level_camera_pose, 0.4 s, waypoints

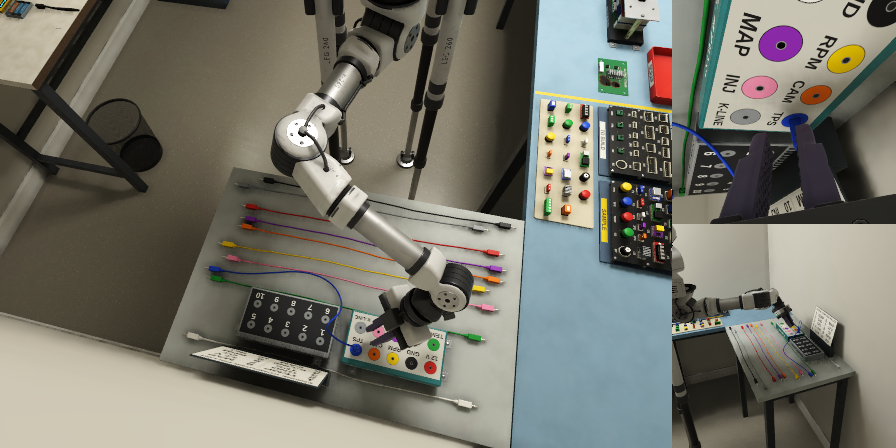R 37 869 125, -57 79 -23, 35 -3 -94, 19. Base. Camera 952, -5 92 40, 100 5 0
R509717281443579477535497406019 B500500500

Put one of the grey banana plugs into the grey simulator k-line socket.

R527715299477596484521489403019
